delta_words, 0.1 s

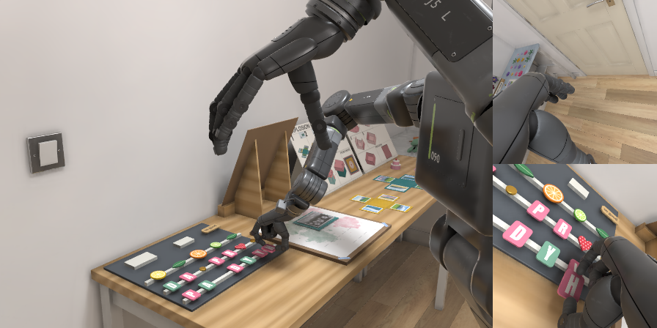R 66 560 1153, 0 100 0, -79 0 61, 21, tips 17 21 107, 17 70 108, 6 45 63, -11 42 56, -22 42 51. L 31 114 516, 0 100 0, 100 0 5, 96, tips 15 12 123, 21 -106 124, 4 -106 125, -13 -107 122, -28 -104 102. Base. Camera 609, 0 27 96, 100 0 0

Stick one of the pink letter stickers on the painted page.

R right 47 down 1 away 35 tipaway 0 close 15t500505498i501493497m500500500r500500500l500500500 L right 0 B500500500
